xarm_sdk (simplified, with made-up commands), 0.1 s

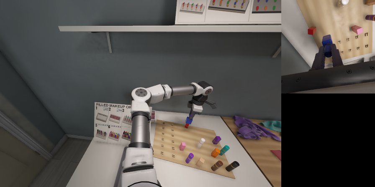R 732 -291 216, 0 0 -100, -97 23 0, 17. Base. Camera 258 9 711, 82 8 -57, 10 -99 0
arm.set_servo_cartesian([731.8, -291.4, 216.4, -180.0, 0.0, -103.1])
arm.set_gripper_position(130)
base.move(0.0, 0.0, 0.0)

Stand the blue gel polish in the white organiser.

arm.set_servo_cartesian([751.1, -264.3, 215.4, -180.0, 0.0, -112.1])
arm.set_gripper_position(0)
base.move(0.0, -0.2, 0.0)
